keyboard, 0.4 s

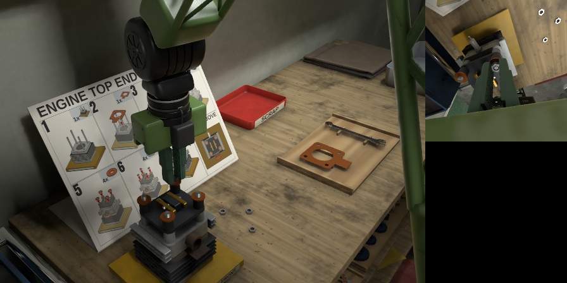R -70 442 569, 0 100 0, 79 0 61, 12. Base. Camera 614, -1 54 84, 100 1 0

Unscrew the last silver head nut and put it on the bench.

> d1 q35 x12
